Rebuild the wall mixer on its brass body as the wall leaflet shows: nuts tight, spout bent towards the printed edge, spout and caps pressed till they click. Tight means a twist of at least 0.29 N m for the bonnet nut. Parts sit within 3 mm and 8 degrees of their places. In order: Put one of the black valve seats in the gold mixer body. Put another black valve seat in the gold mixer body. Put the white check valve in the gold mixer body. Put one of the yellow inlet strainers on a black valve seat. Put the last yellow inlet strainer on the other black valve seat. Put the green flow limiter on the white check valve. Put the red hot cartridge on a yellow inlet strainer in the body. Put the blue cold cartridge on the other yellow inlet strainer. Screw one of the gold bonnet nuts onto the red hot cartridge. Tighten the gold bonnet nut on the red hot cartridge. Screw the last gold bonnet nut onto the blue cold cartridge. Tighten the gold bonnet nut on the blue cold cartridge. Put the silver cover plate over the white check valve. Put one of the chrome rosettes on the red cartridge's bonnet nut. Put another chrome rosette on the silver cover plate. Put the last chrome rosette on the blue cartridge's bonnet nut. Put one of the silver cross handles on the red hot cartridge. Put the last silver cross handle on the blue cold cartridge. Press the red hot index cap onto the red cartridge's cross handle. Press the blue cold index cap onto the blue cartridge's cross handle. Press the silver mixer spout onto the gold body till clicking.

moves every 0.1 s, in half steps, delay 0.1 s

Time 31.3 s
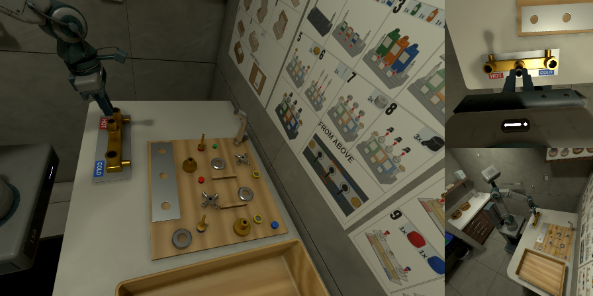C544 R439608377519598507528502404014e376507316

R500514500498500500500
R500528500
R500528500498500500500
R500520500
R500514500
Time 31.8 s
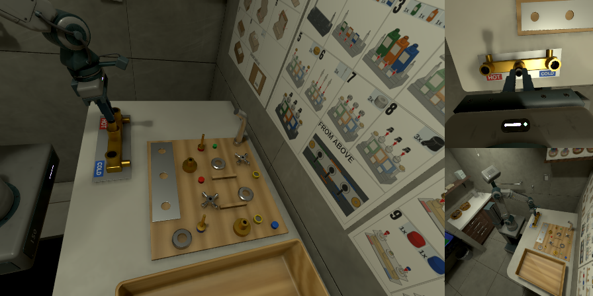C544 R439613377520598506528500404014e379507317

R500512500
hold
R500504500
hold
hold
R500502500
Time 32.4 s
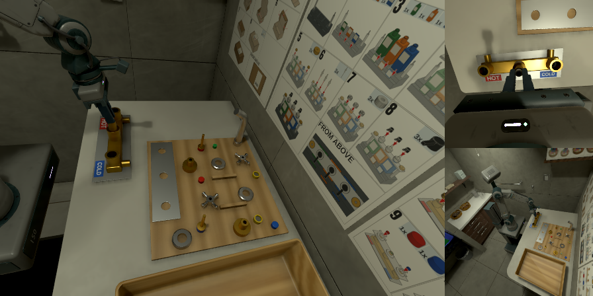C544 R439615377520598506528500404014e380507318

R500504500500500500511
hold
hold
hold
R502498500
